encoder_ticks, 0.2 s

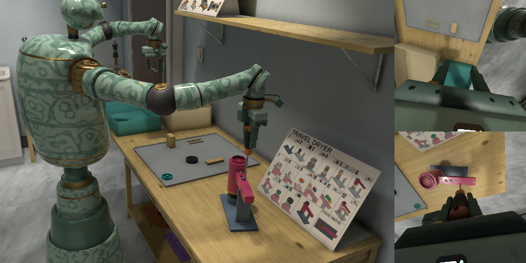R joints 87 66 -70 63 125 -125 46, 480 -562 325, 0 0 -100, -9 -100 0, 33. L joints 111 47 -94 104 144 -118 8, 445 224 391, 0 -1 -100, -100 -1 0, 50. Torso joints 414. Base. Camera -168 -1437 792, 43 82 -38, 89 -45 3
3034,2798,1252,2770,3474,626,2566,33,3314,2586,984,3236,3683,709,2134,50,414,0,0,2048

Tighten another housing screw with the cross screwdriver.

3003,2787,1299,2796,3475,597,2272,23,3313,2586,984,3236,3683,709,2134,50,414,0,0,2048
